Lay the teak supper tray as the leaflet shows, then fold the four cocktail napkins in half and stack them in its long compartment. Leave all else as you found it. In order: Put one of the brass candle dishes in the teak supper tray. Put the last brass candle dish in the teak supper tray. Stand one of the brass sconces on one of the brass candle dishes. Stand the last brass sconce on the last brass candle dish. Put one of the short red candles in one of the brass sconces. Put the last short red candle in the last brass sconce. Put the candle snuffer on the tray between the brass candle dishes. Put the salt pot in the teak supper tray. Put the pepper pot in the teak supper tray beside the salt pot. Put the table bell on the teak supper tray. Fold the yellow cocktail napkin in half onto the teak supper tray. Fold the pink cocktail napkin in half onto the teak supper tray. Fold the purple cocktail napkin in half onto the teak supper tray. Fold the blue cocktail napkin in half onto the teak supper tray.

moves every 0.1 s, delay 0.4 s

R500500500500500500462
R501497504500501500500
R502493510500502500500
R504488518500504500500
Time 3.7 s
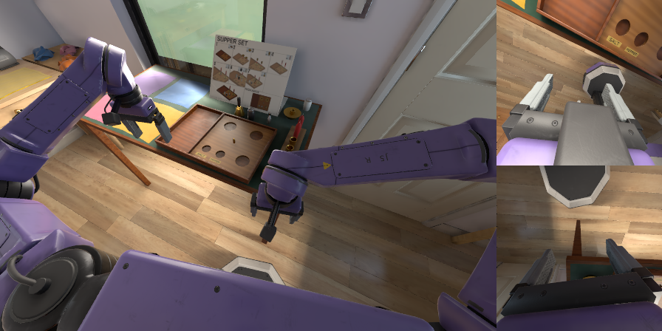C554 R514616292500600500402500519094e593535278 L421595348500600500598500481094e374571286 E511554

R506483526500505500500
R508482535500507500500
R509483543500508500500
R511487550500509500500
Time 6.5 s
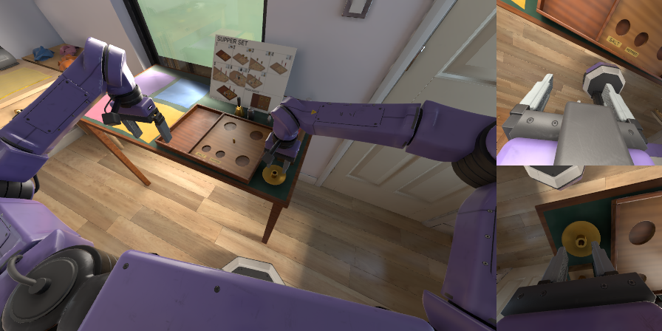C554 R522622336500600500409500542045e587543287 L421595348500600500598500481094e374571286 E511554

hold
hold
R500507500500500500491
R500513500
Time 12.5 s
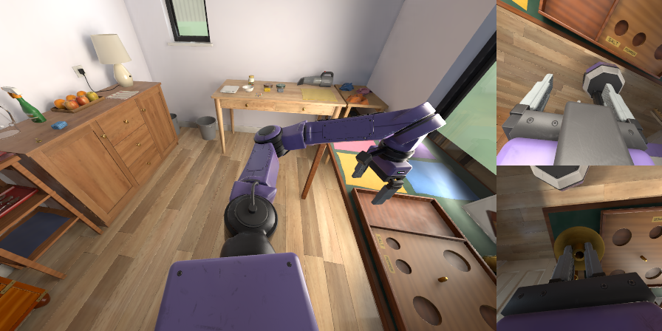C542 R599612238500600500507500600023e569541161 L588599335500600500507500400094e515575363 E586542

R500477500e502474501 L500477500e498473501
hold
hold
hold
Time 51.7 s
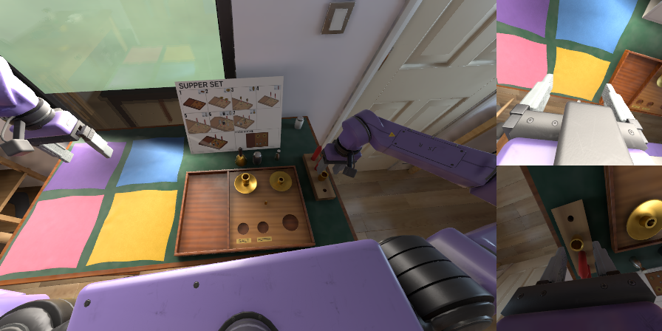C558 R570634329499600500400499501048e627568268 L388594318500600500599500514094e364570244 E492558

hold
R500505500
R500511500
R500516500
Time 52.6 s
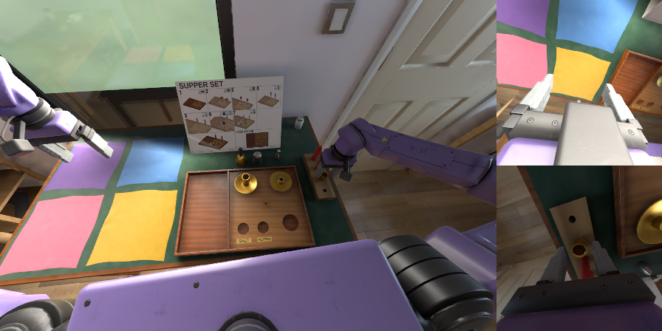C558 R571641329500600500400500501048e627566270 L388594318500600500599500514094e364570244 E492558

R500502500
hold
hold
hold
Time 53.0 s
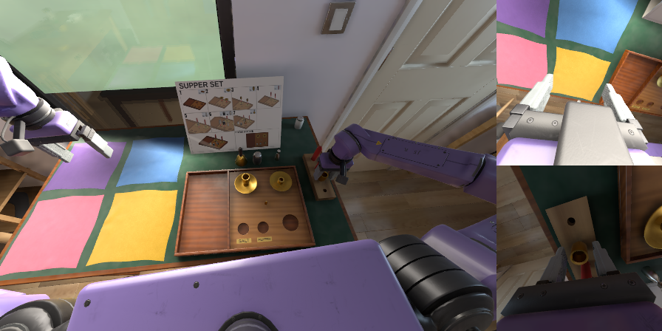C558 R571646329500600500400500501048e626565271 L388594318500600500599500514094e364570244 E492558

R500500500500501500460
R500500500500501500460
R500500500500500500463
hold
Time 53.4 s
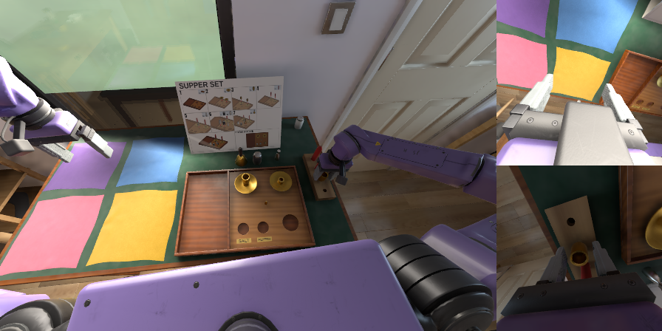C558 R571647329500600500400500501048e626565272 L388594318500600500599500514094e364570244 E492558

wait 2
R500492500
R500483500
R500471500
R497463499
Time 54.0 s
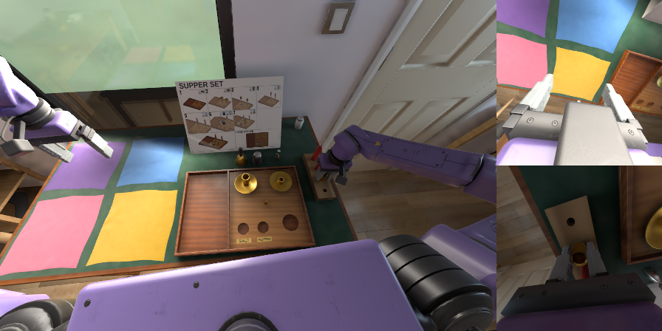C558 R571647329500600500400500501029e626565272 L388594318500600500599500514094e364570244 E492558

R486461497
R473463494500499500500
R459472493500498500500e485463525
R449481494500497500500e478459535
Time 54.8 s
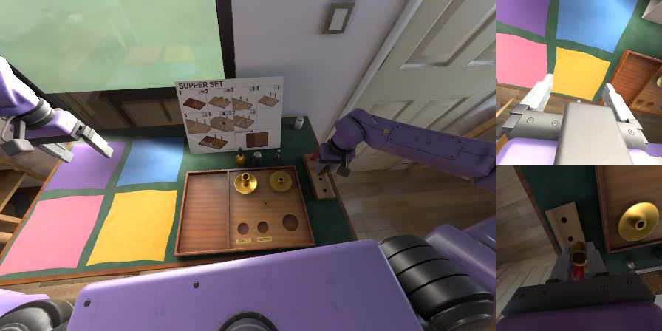C558 R563631328501600501400501500029e625561272 L388594318500600500599500514094e364570244 E492558

R448507498
R456512498
R467515498
R476515499500499501500
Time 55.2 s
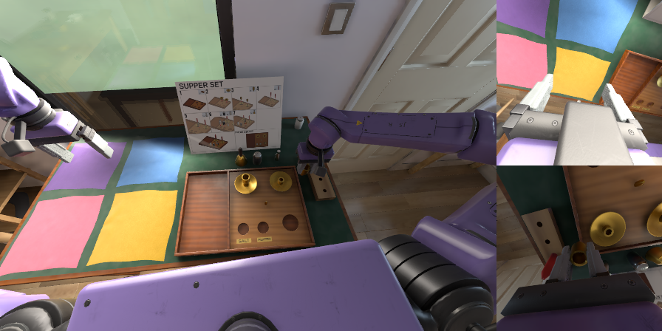C558 R546630327502600500400502496029e615549286 L388594318500600500599500514094e364570244 E492558

R485511500
hold
hold
hold
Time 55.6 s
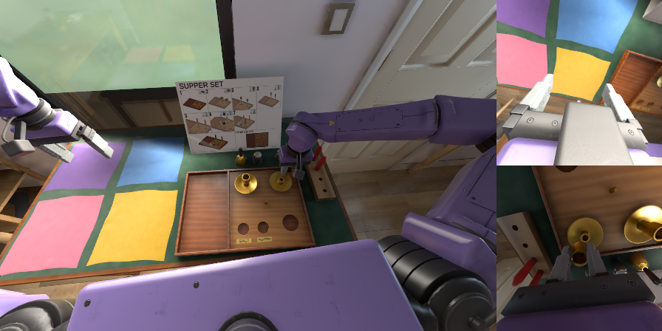C558 R533633327501600500400501493029e605545297 L388594318500600500599500514094e364570244 E492558

hold
R501503500
R501506500
R501509500
R501510500
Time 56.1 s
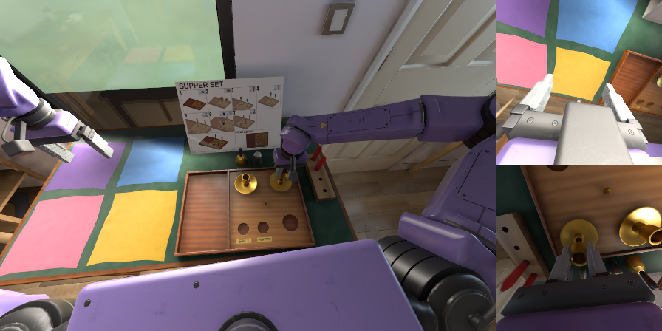C558 R530635327500600500400500492029e602546300 L388594318500600500599500514094e364570244 E492558

R500511499
R500511499
R500511499
R500510500
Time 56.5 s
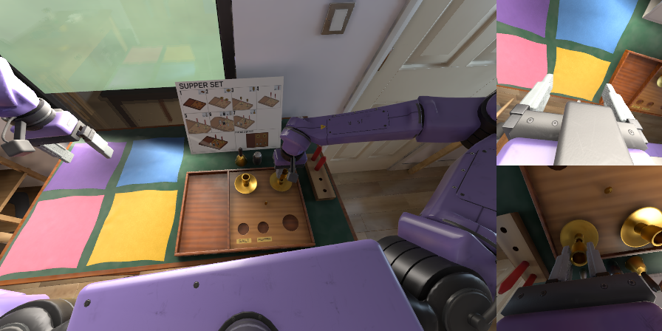C558 R530637327500600500400500492029e601546300 L388594318500600500599500514094e364570244 E492558

R500510500
R500510500
hold
hold
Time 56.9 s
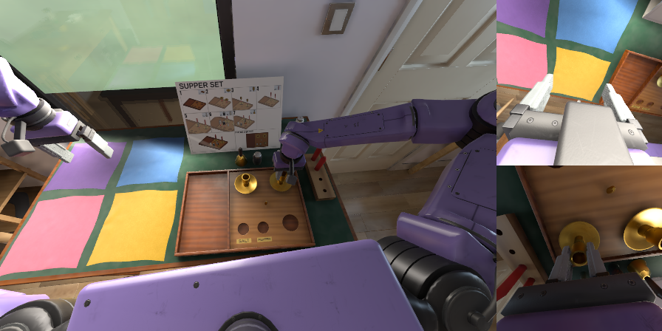C558 R530640327500600500400500492029e601548301 L388594318500600500599500514094e364570244 E492558

hold
hold
R500502500500500500516
R500501500
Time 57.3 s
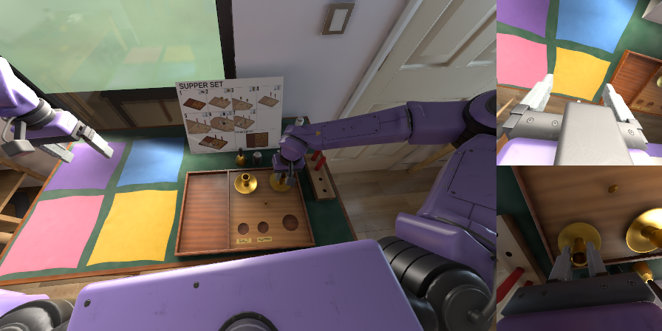C558 R530643327500600500400500492029e600549302 L388594318500600500599500514094e364570244 E492558

hold
hold
hold
hold
hold
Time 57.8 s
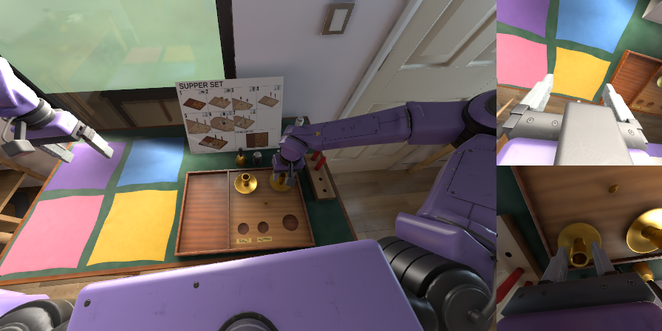C558 R530643327500600500400500492045e600549303 L388594318500600500599500514094e364570244 E492558

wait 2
R500492500
R500483500
R501471500
R503464500
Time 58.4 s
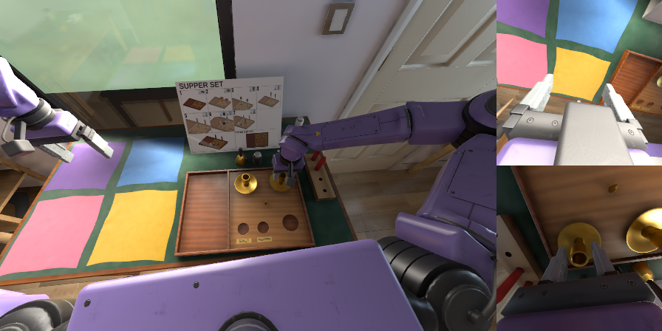C558 R530643327500600500400500492045e600549302 L388594318500600500599500514094e364570244 E492558

R513462503500501500500
R525463506499502500500
R538468510499503500500
R547474513499504500500
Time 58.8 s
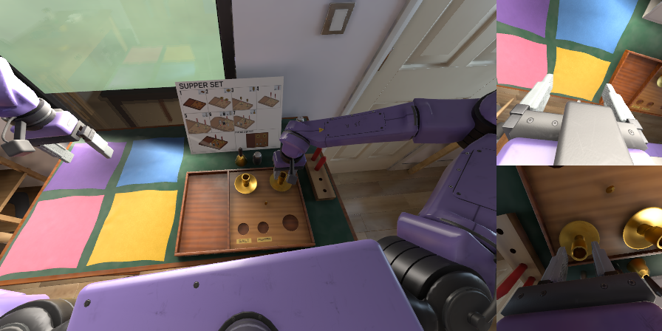C558 R530638327500600501400500492045e601547301 L388594318500600500599500514094e364570244 E492558

R553479515500504500500
R555484517500504499500
R556489520500503499500
R556495522500503499500
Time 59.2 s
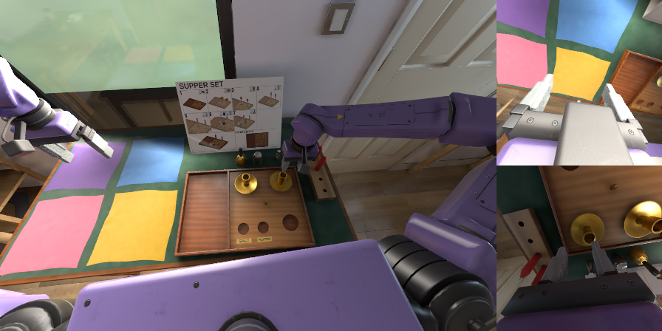C558 R537627329500600500400500494045e607545294 L388594318500600500599500514094e364570244 E492558

R554501523499503499500
R550507522499503499500
R538516517
R525524512
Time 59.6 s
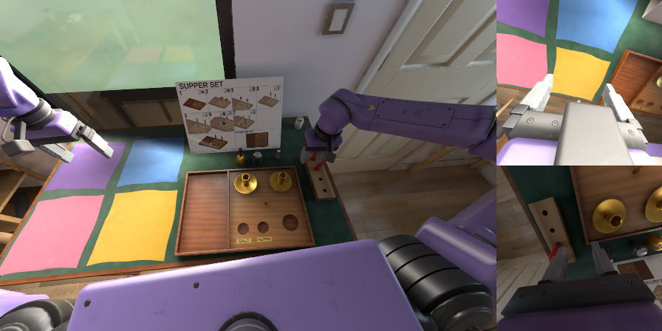C558 R554621334499600500400499498045e617548283 L388594318500600500599500514094e364570244 E492558

R512527507
R505525504
R502517501
hold
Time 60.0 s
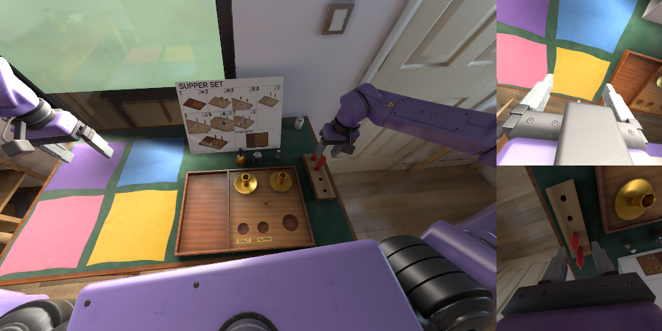C558 R568624340499600500400499501045e621553278 L388594318500600500599500514094e364570244 E492558

hold
R500501500
hold
hold
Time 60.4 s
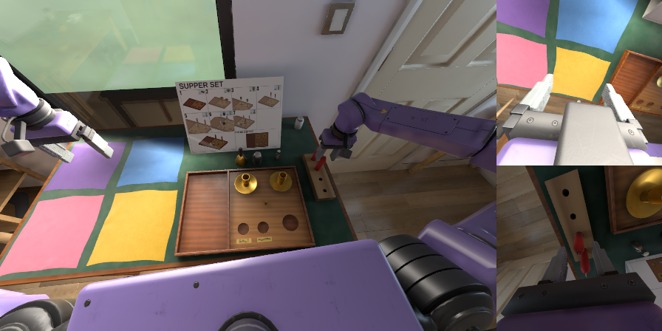C558 R570631342500600499400500501045e621554279 L388594318500600500599500514094e364570244 E492558

R500506501
R500513500
R500521500
R500526500
R500525501
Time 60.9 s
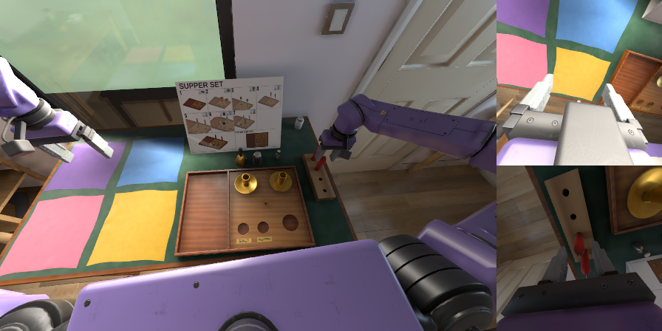C558 R570631342500600500400500501045e621555279 L388594318500600500599500514094e364570244 E492558

R500521500
R500514500
hold
hold
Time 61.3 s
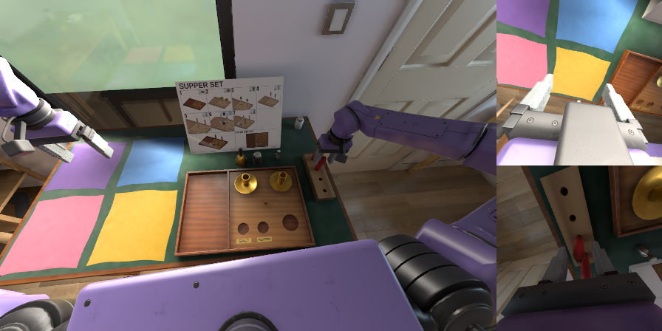C558 R570638342500600499400500501045e621555280 L388594318500600500599500514094e364570244 E492558

hold
hold
R500500500501500500460
R500500500501500500460
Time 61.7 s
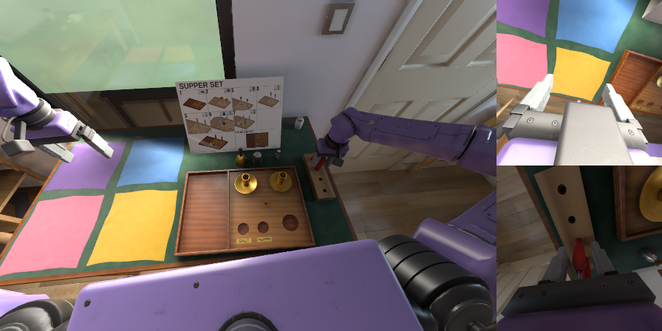C558 R570642342500600500400500501045e620556282 L388594318500600500599500514094e364570244 E492558

R500500500500500500460
R500500500500500500480
hold
hold
hold
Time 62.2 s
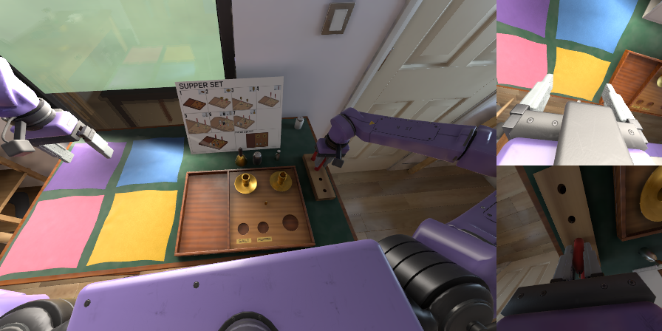C558 R570642342500600500400500501020e620557282 L388594318500600500599500514094e364570244 E492558

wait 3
R500491500
R500482500
R500470500
R498462499
R490455495
R480452491e498489497
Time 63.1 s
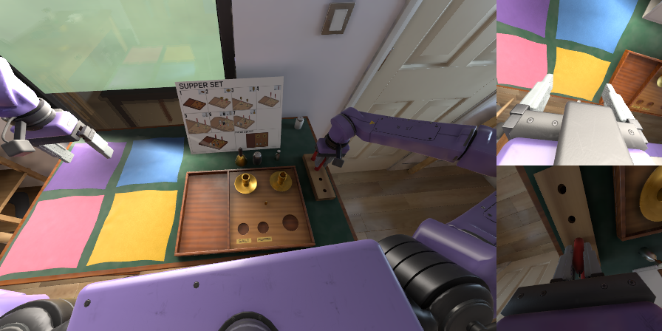C558 R570641342500600500400500501020e620556282 L388594318500600500599500514094e364570244 E492558

R470451487499499500500
R464454485
R456463484499498500500
R449474485500498500500
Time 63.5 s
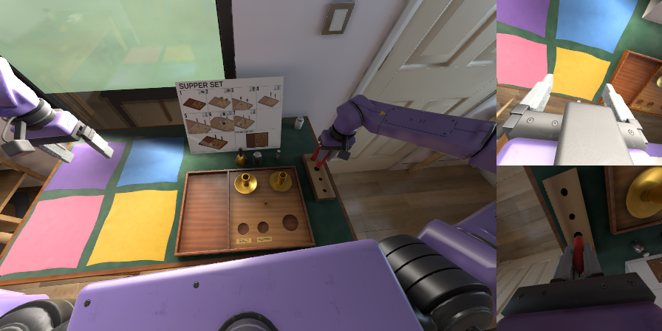C558 R569630341500600501400500501020e621555279 L388594318500600500599500514094e364570244 E492558

R443485485500497500500
R440493486
R438497486500498501500
R437499487500498501500
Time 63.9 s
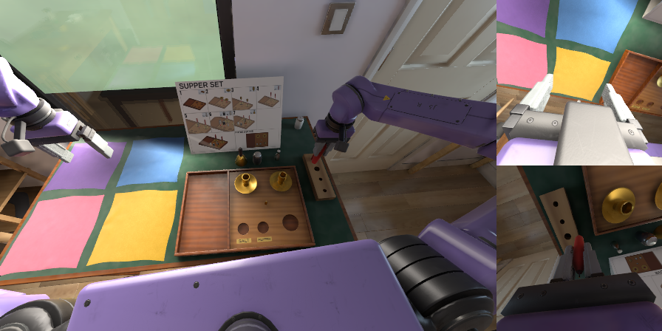C558 R558616337500600500400500500020e619549280 L388594318500600500599500514094e364570244 E492558

R437499487500497501500
R437499487
R436499486500497502500
R436499487
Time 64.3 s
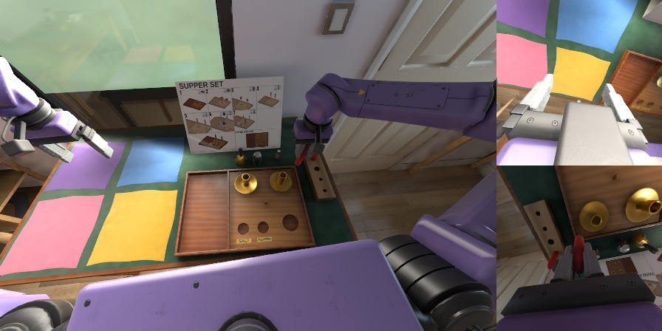C558 R540613333501600500400501498020e610541288 L388594318500600500599500514094e364570244 E492558

R438500487500498502500
R441502488500498501500
R448507490
R455512492
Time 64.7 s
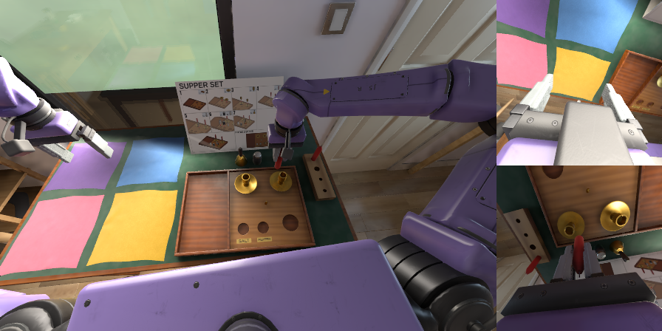C558 R521613329501600500400501495020e597536298 L388594318500600500599500514094e364570244 E492558

R465515495
R475515497
R485511499
hold
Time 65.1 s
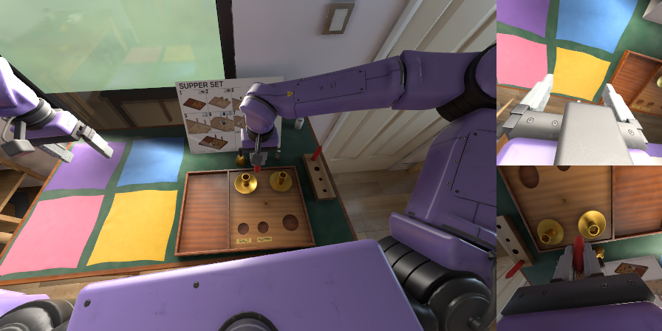C558 R503613325501600500400501493020e582534305 L388594318500600500599500514094e364570244 E492558

R497503500
hold
hold
hold
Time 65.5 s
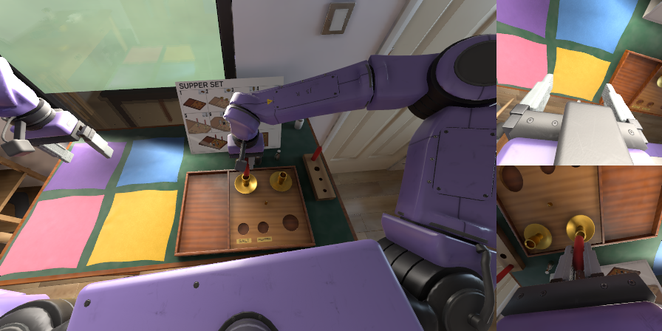C558 R495618324500600500400500493020e574535309 L388594318500600500599500514094e364570244 E492558

R500504500
R500507500
R501511501
R501512501
R501513501
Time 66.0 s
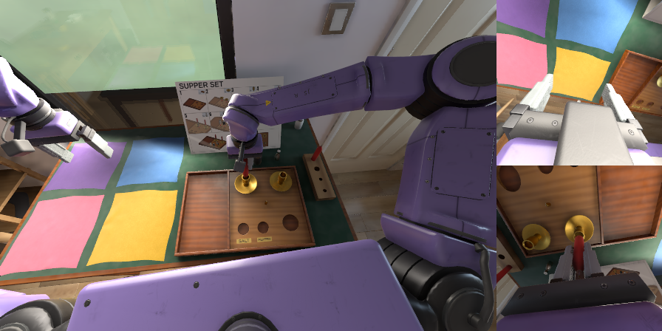C558 R495618324500600500400500493020e573536309 L388594318500600500599500514094e364570244 E492558

R500513500
R500514500
R500514500
R500514500
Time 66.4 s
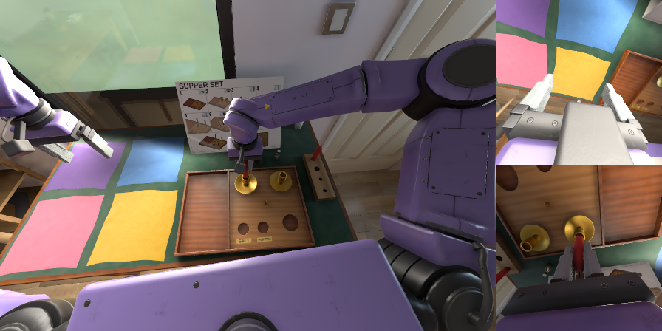C558 R495621325500600500400500493020e572537310 L388594318500600500599500514094e364570244 E492558

R500513500
R500513500
R500512500
hold
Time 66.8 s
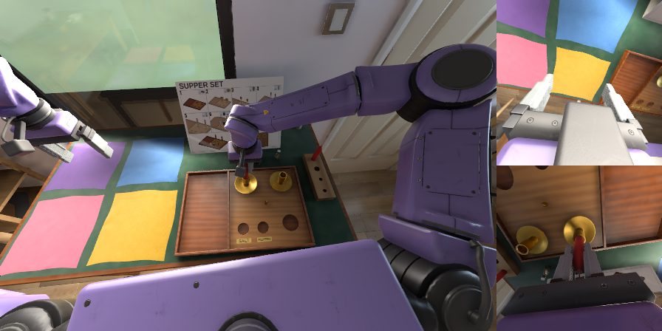C558 R495626325500600500400500493020e572539311 L388594318500600500599500514094e364570244 E492558

hold
R500507500
hold
hold
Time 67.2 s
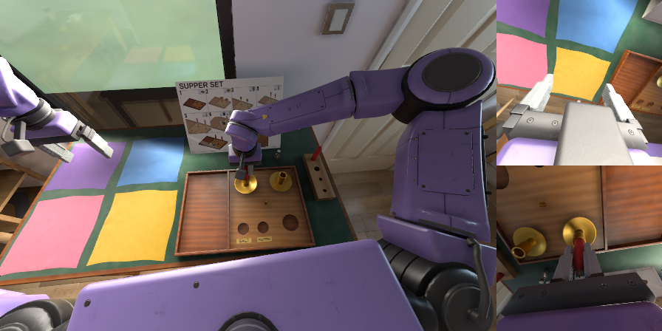C558 R495629325500600500400500493020e571541313 L388594318500600500599500514094e364570244 E492558

hold
R500504500499500500525
R500501500
hold
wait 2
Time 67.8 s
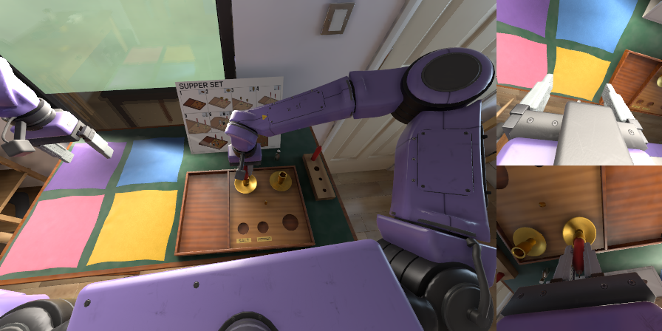C558 R495629325500600501400500493020e571541313 L388594318500600500599500514094e364570244 E492558

hold
hold
hold
hold
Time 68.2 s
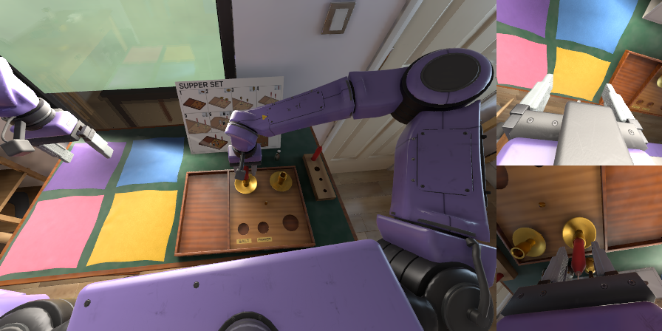C558 R495629325500600500400500493045e571541312 L388594318500600500599500514094e364570244 E492558

hold
R501491500
R501481500
R500469500
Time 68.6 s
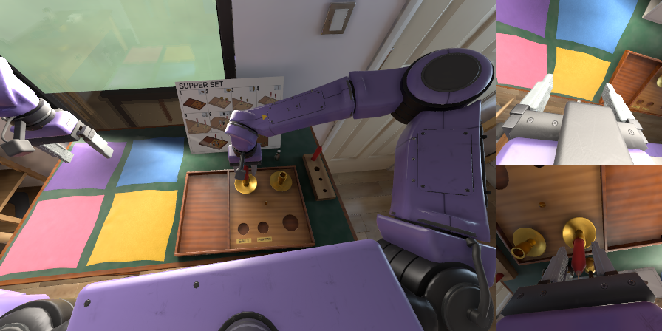C558 R495629325500600500400500493045e571541312 L388594318500600500599500514094e364570244 E492558

R501460500
R505454501
R513452505
R528464510500501500500
R542479516
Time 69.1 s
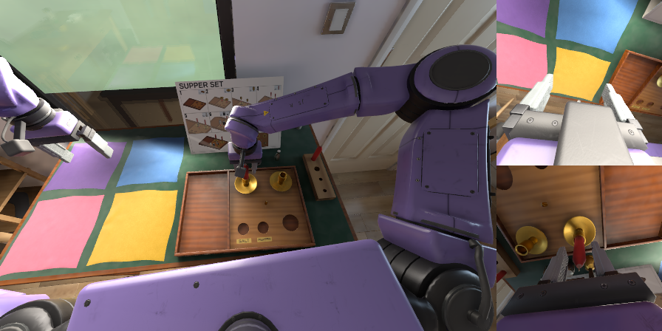C558 R495625325500600500400500493045e572539311 L388594318500600500599500514094e364570244 E492558

R553494520500502500500
R559501522
R561504523500502500500
R561505523
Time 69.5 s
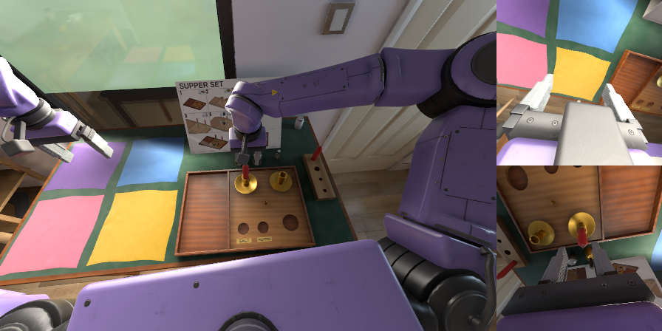C558 R498611326500600500400500493045e577534307 L388594318500600500599500514094e364570244 E492558

R561505523500502499500
R561505523500502499500
R561506523500502499500
R561508523500502499500
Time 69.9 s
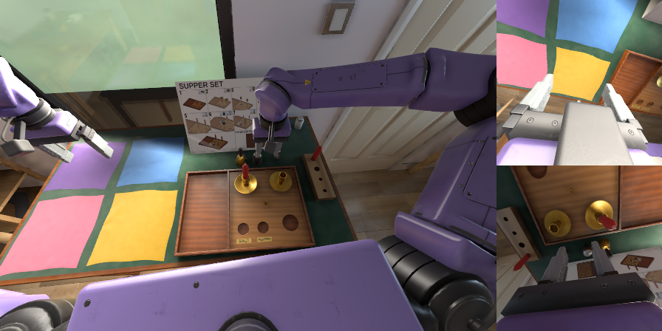C558 R514609332499600500400499495045e591535301 L388594318500600500599500514094e364570244 E492558

R560511524500502499500
R560514524500502499500
R559515525500503499500
R559516525
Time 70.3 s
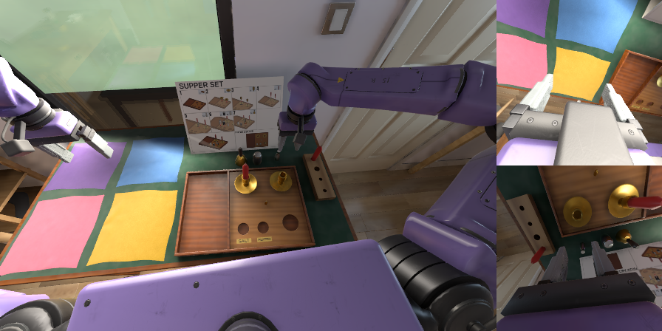C558 R533611339499600500400499497045e603539295 L388594318500600500599500514094e364570244 E492558

R555520523500502499500
R550525521500502499500
R536532515
R521536509
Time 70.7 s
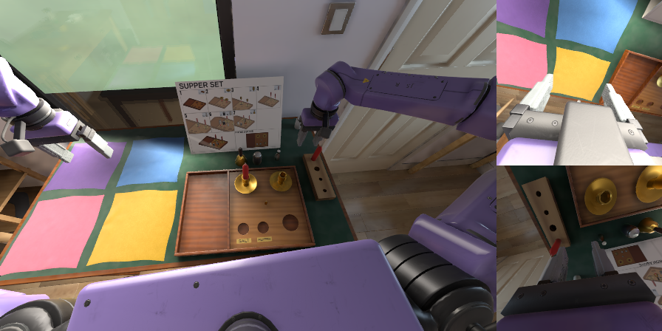C558 R551614347499600500400499499045e611544289 L388594318500600500599500514094e364570244 E492558

R509534504
R503529502
R501519500
hold
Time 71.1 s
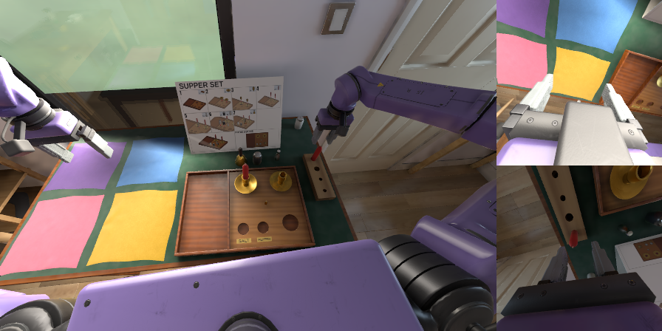C558 R566621353499600500400499501045e614548287 L388594318500600500599500514094e364570244 E492558

hold
R500501500
hold
hold
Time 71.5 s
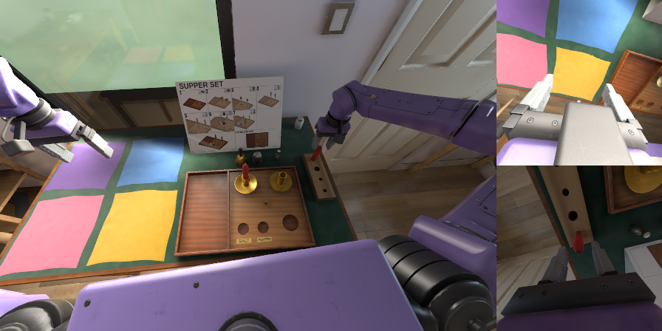C558 R569630354500600500400500501045e615551288 L388594318500600500599500514094e364570244 E492558

R500506500
R500513500
R500521500
R500525500
R500525500
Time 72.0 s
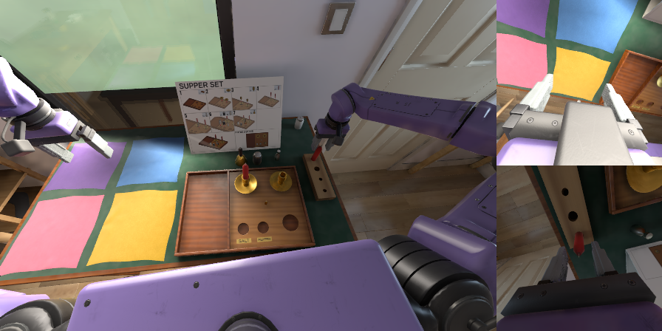C558 R569631354500600500400500501045e615552288 L388594318500600500599500514094e364570244 E492558

R500521500
R500514500
hold
hold
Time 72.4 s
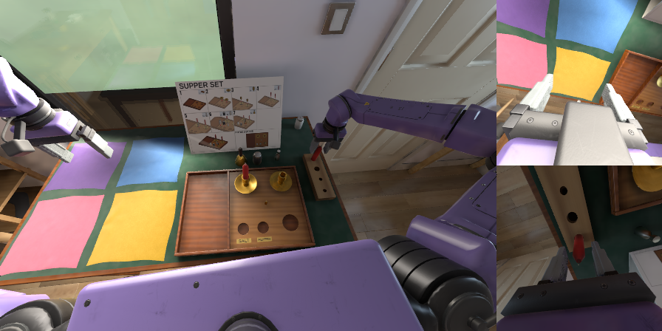C558 R569637354500600500400500502045e614553290 L388594318500600500599500514094e364570244 E492558

hold
hold
R500500500500500500460
R501500500500500500460
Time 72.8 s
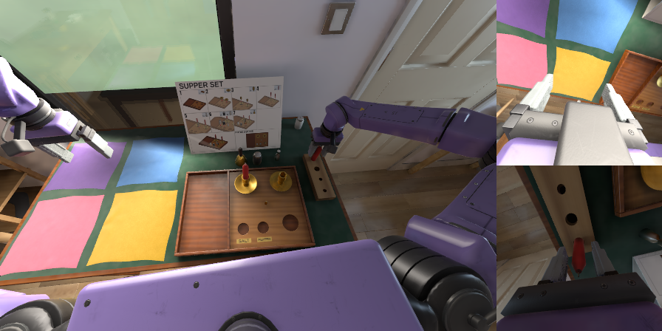C558 R569642354500600500400500501045e613555291 L388594318500600500599500514094e364570244 E492558

R501500500500500500470
hold
hold
hold
R500492500
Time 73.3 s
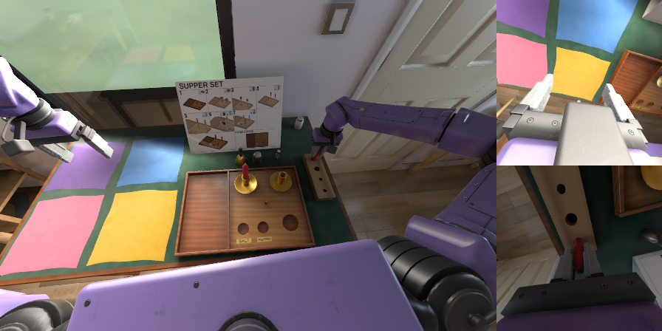C558 R569642354500600500400500501020e613555291 L388594318500600500599500514094e364570244 E492558

R500483500
R499471499
R498463498
R490457493
R482454487500499500500
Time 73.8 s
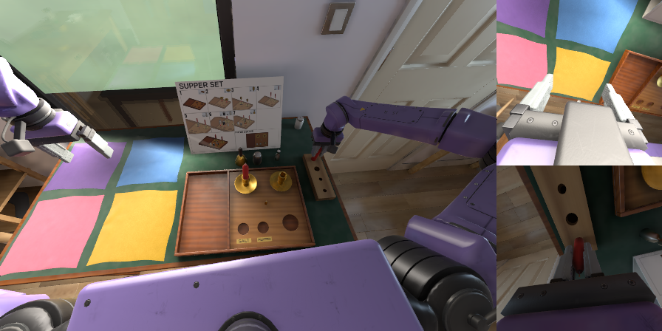C558 R569641354500600500400500501020e614555291 L388594318500600500599500514094e364570244 E492558

R473454481
R467457476499498500500
R461465472499498500500
R456474469499497500500
